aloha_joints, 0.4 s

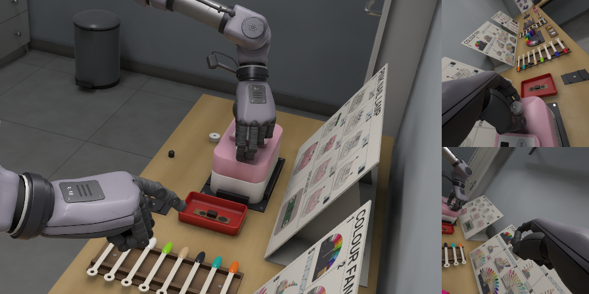R joints -34 24 127 66 -38 -53, 329 -200 292, 35 33 -88, 64 60 48, 0, tips 32 78 95, 26 110 122, 5 41 64, -11 37 59, -27 36 54. L joints -10 23 87 60 -66 -78, 325 327 116, -1 0 -100, -43 90 1, 34, tips 15 -23 124, 23 -72 126, 5 -71 125, -11 -40 66, -27 -38 59. Torso joints 700. Base. Camera 539 -686 759, -21 82 -53, 95 30 10
[-0.183, 0.405, 1.521, 1.050, -1.147, -1.357, 0.35, 0.015, -0.023, 0.124, 0.023, -0.072, 0.126, 0.005, -0.071, 0.125, -0.011, -0.040, 0.066, -0.027, -0.038, 0.059, -0.587, 0.411, 2.214, 1.152, -0.659, -0.921, 0.00, 0.032, 0.078, 0.095, 0.026, 0.110, 0.122, 0.005, 0.041, 0.064, -0.011, 0.037, 0.059, -0.027, 0.036, 0.054, 0.700, 0.000, 0.000, 0.000]

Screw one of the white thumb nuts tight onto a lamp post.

[-0.381, 0.248, 1.670, 0.481, -0.673, -0.393, 0.35, 0.015, -0.022, 0.124, 0.023, -0.072, 0.125, 0.005, -0.072, 0.125, -0.011, -0.040, 0.066, -0.027, -0.038, 0.059, -0.587, 0.409, 2.214, 1.149, -0.659, -0.921, 0.00, 0.032, 0.079, 0.095, 0.027, 0.110, 0.122, 0.005, 0.041, 0.064, -0.011, 0.037, 0.058, -0.027, 0.036, 0.054, 0.700, 0.000, 0.000, 0.000]
